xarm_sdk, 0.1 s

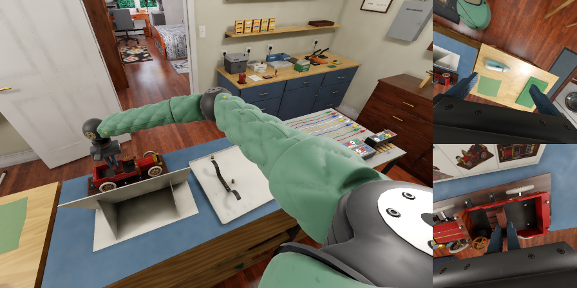R 896 22 121, 0 1 -100, 13 99 1, 10. L 469 651 655, 0 0 -100, 0 100 0, 110. Base. Head -34 41. Camera 133 -39 788, 62 -42 -66, -56 -83 1
right.set_servo_cartesian([895.8, 21.7, 121.5, 179.7, 0.1, 172.7])
right.set_gripper_position(78)
left.set_servo_cartesian([468.9, 650.9, 655.4, -179.8, -0.1, -180.0])
left.set_gripper_position(850)
base.move(0.0, 0.0, 0.0)
head.move(-33.8, 41.3)

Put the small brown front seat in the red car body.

right.set_servo_cartesian([894.5, 20.8, 117.8, 180.4, 0.3, 173.2])
right.set_gripper_position(3)
left.set_servo_cartesian([468.9, 650.4, 655.5, -179.9, -0.2, -180.0])
